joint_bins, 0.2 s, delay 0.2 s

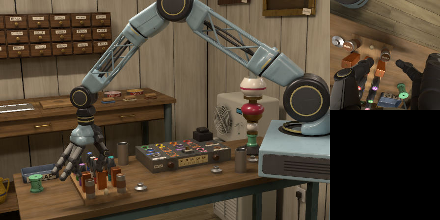R joints 0 50 4 88 -5 43 -50, 814 39 131, 1 -1 -100, 55 84 0, 60, tips 0 -43 176, 30 118 163, 0 40 178, -30 123 158. Torso joints 564. Base. Camera 44 1346 669, 33 -92 -21, -94 -33 -3

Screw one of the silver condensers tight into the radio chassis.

128 132 128 126 128 128 128 75 128 131 128 128 128 128 128 125 128 128 128 128 128 128 128 128
